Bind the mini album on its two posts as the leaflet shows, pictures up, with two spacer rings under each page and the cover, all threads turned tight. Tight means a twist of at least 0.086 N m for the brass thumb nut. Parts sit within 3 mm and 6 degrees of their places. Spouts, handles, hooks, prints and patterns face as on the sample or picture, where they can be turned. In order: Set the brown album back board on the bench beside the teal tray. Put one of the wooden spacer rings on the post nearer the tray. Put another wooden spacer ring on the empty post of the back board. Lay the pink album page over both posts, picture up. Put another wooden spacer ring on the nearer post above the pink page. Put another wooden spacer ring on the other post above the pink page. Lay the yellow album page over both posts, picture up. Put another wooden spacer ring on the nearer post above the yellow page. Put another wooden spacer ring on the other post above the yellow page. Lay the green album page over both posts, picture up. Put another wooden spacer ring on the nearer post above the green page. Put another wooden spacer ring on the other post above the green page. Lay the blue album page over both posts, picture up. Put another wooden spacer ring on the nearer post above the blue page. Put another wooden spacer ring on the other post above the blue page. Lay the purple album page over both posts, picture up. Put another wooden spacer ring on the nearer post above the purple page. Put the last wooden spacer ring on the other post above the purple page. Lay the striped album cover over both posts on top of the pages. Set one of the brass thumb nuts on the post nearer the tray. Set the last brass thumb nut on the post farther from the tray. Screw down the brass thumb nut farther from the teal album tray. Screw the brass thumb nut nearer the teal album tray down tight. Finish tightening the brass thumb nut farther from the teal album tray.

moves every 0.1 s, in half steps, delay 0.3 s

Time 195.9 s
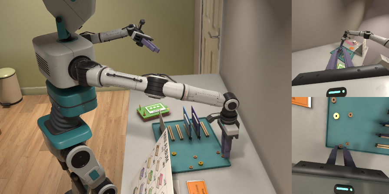C529 R574735527500600500488500599024e502646526 L505664671551520416430452446022e396663724

hold
hold
hold
hold
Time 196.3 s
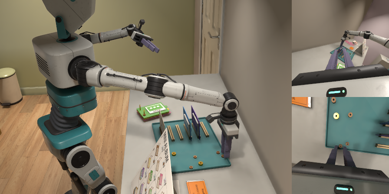C529 R574735527500600500488500599024e502647526 L505664671551520416431452446022e396663724

hold
R500494500
R500488500
R496488501500504498500
R493494505500508498500
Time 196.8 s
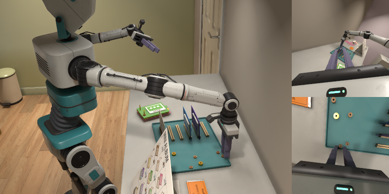C529 R574735527500600500488500599024e502647526 L505664671551520416430452446022e396663724

R487498510500516500500
R483498510500522502500
R479498513500526500500
R478498515500528500500
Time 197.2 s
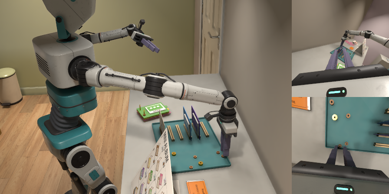C529 R573733527501600500493500600024e501644523 L505664671551520416430452446022e396663724

R480498515502524500500
R483498512500520500500
R489498505500516500500
R493498505500510500500
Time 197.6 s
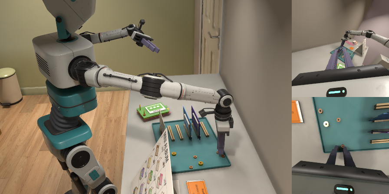C529 R568733530500600500512500599024e498642518 L505664671551520416430452446022e396663724

hold
hold
hold
R501510504502500502500
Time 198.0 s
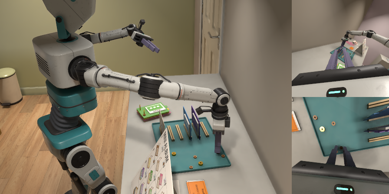C529 R566732532501600500522500597024e496641515 L505664671551520416430452446022e396663724

R499520508
R499524506
R500520502
R500512500
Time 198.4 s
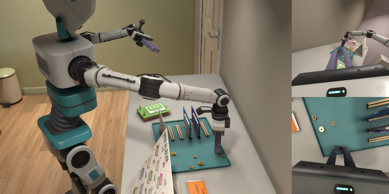C529 R566734532500600500523500597024e497641516 L505664671551520416430452446022e396663724

hold
hold
R500500500500500500475
hold
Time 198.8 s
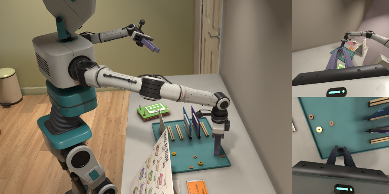C529 R566737533500600501523499597024e497643517 L505664671551520416430452446022e396663724

hold
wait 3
R500498500
R500486500
R500472502
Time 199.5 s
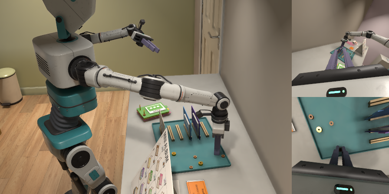C529 R566737533500600501523499597013e497643517 L505664671551520416431452446022e396663724

R497452508
R494436519
R488424534
R480420547
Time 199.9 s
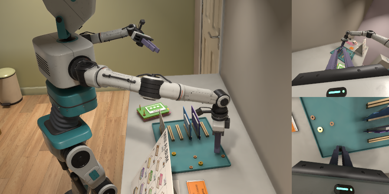C529 R566733533500600501523499597013e497642516 L505664671551520416430452446022e396663724

R473424556e493472493
R467430561
R460440568
R455450570
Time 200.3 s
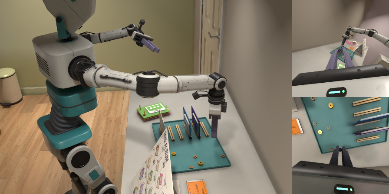C529 R563716541501600500523499597013e494637512 L505664671551520416430452446022e396663724

R447462573500500502500
R441476574
R439490574
R438502570e505486511
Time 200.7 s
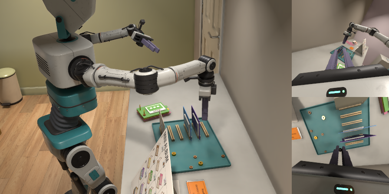C529 R553704556501600500523500597013e493633511 L505664671551520416430452446022e396663724

R443508560
R452510549
R466508535
R481504523
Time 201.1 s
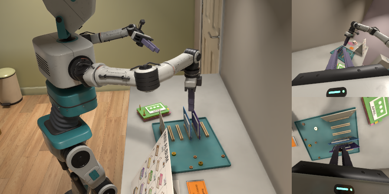C529 R540702572500600500523500597013e493630513 L505664671551520416430452446022e396663724

R491500511
hold
hold
hold
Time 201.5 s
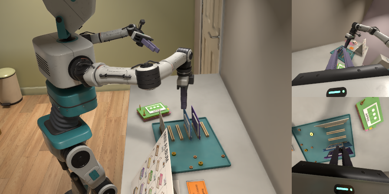C529 R533703579500600500523500597013e495630515 L505664671551520416430452446022e396663724

R500500500
B500500499
B500500492
B500500479
L502500498 B500500465
R501500496 L501500496 B500500452
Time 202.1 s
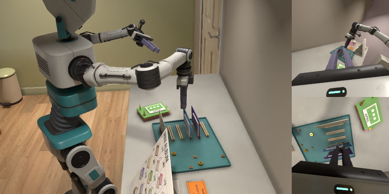C529 R533703579500600500523500597013e495629515 L505664670551520416430452446022e397663724

B500500442
R500500498 B500500434
L501500498 B500500430
B500500429
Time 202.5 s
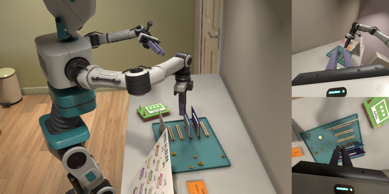C529 R530703561500600500534500594013e486630504 L513664655540520411424452455022e409663722

B500500431
B500500437
B500500446
L499500503 B500500458
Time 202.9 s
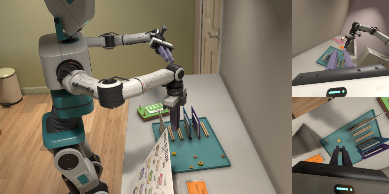C529 R518703531500600501554499584013e463630485 L522664627520520404417452472022e434663714

B500500471
R501500502498500501500 B500500485
R502500503 L501500504
hold
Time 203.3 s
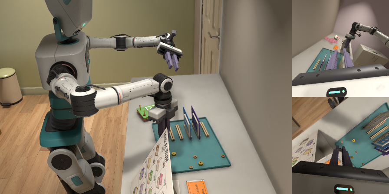C529 R506703512500600501566499575013e443630474 L525664606505520402413452485022e453663705

hold
hold
R500498500 L502502499
R497490510 L505512494502500499500
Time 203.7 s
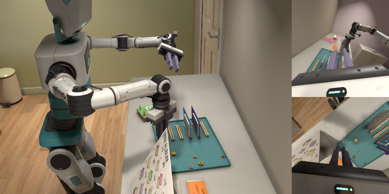C529 R505703510500600500567500574013e440629473 L525664604504520402413452487022e455663703

R495482524 L511524485504500495500
R492480546 L519540476506500488500
R485484568 L526552471510502480500
R481492586 L529562469514502475500
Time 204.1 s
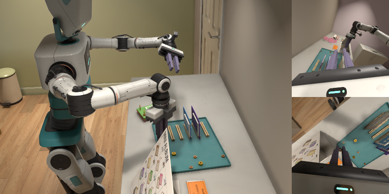C529 R505702512500600500567500574013e440629473 L525666603504521402413453486022e456663703

R477498597 L528564467517502473500
R476502599e542476536 L524564468519504471500
R476504599e544474542 L520564470519504471500
R476506599e547478547 L516566471519504471500
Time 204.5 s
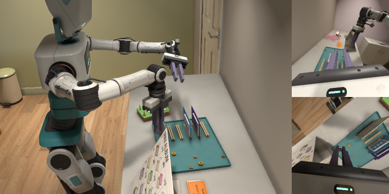C529 R501699528500600499567501574013e445626477 L531678597507528404406469484022e459665696

R476508599e548482552 L510566470518504474500
R476510599e548484559 L507562472516504478500
R476512599e547486564 L505560479513504483500
R476512599 L502544489507504490500
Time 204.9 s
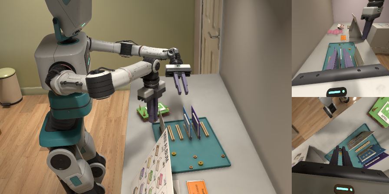C529 R496700550500600499567501574013e455621486 L535692590510539409401492486022e462667688

R476514599 L499530496504502495500
R476516599
R477516597 L500504500
R477518597
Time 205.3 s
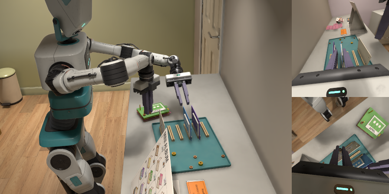C529 R491703572500600499567501574013e466618501 L536704586512545412401504489022e463670683

R477520597
R474522596
R474524596e516506593
R475528595
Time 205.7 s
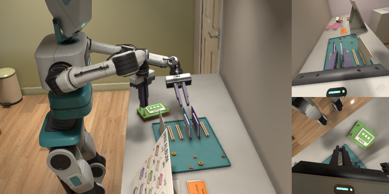C529 R485707593499600499567501574013e475618520 L536705586512545412401504488022e462671683

R476530589
R480532577
R485530561502498499500
R490528537
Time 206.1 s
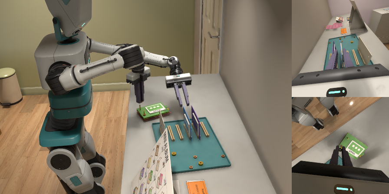C529 R480712614499600499567501574013e479620541 L536705586512545412401504488022e462670683

R496522518
R499512506
R501504502
hold
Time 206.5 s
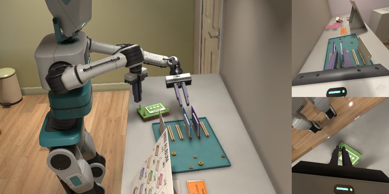C529 R476719626500600499566501575013e479625555 L536705586512545412401504488022e462670683

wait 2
R503502498
R506504495
R506506495
R502508496
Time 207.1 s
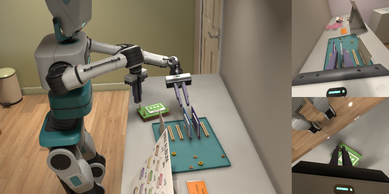C529 R477720626500600500566500575013e479626556 L536705586512545412401504488022e462670683

R500510497
R500510500
R500510500
R500512500
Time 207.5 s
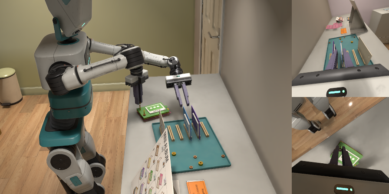C529 R478721625500600500566500575013e479627555 L536705586512545412401504488022e462670683

R500512500
R500510500
hold
hold
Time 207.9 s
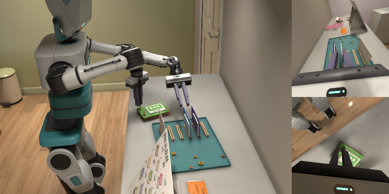C529 R478724625500600500566500575013e479628555 L536705586512545412401504488022e462670683

hold
R500504500 L504504502500500503500
R500510500 L505512504499498506500
R500516500 L504526502499498506500
R500524500 L503540500501500504500
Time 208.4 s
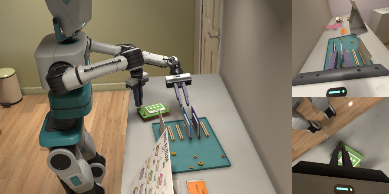C529 R478725625500600500566500575013e479629556 L536705586512545412401504488022e462670683

R500534500 L503542500
R500538500 L504536502
R500524500 L501528502
R500508500 L499518498
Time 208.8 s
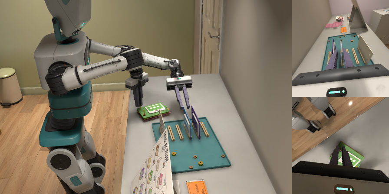C529 R478726625501600500567500575013e479629556 L536710586511546412401501488022e463672680

L500510500
hold
hold
R500498500500500500511 L500500500500500500478
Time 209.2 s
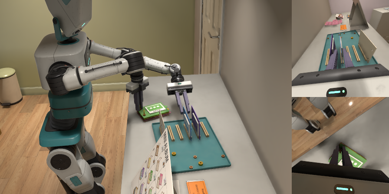C529 R478731625500600500566500575013e480633557 L537716586511546412401500488022e462675678

hold
R500500500
hold
hold
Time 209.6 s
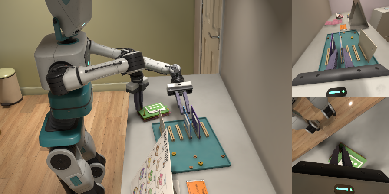C529 R478731625500600500566500575013e480633557 L537717586511546412401500488022e462675678

hold
R500498500 L500496500
R500484500 L500484500
R500468500500500500540 L500468500
R500450500500500500540 L500444500
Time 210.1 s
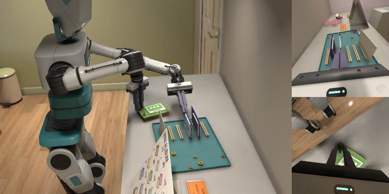C529 R478731625500600500566500575024e480632557 L537717586511546412401500488001e462675678

R499436496500496500540 L500422500
R499424486502486499540 L500408500
R501418474502476496540 L500400500
R503418470502468496540 L499400498
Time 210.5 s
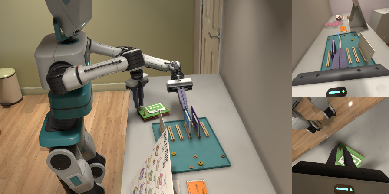C529 R478725625500600500566500575034e479629556 L537710586511546412401500488001e463672680

R504422468500464497533 L497406500498500501500
R505428466500464497500 L497422502497498510500
R506432468502464496500 L494440505496498518500
R507436470502464496500 L489456505492496526500
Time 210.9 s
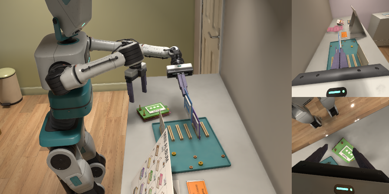C529 R478707620502600502553497585115e478619547 L537689586511546412401501488001e465662684

R509440471501464494500 L486466505491494532500
R509442471499464496500 L486472508493494535500
R509446471499464496500 L486474508493494535500
R513448473501464494500 L486478508493494535500
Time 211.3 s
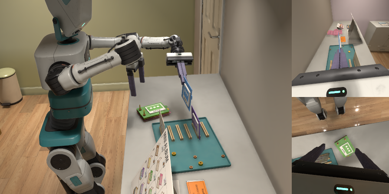C529 R479692613505600505527494596128e476613536 L535674587508544411402488486001e466656685

R513452473501464494500 L486480508494496536500
R513454473499464496500 L486480508496496535500
R514456475498464494500 L486480505496496535500
R515458477500464493500 L486482508496496535500
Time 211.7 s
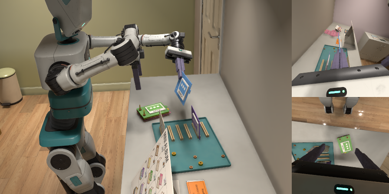C529 R481679607507599507499493600128e473610527 L532669589501541409409461482001e466653686

R515460477500464493500 L485484506496496535500
R517462475500464493500 L485484506499496536500
R518464477498464494500e488494477 L485484506499498536500
R518468477497464492500 L485486506499498536500e502486499
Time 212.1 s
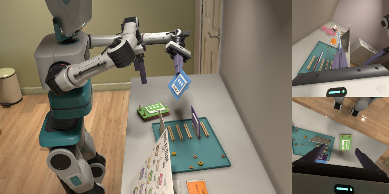C529 R484669602510599509471494596128e471609521 L529664590493537407424438481001e467652685

R519468479498464491500 L485488506499498536500e502490499
R519470481498464491500 L486490508500498534500
R520474480497466492500 L485494506500498534500
R520476480497466492500 L488496507501498532500
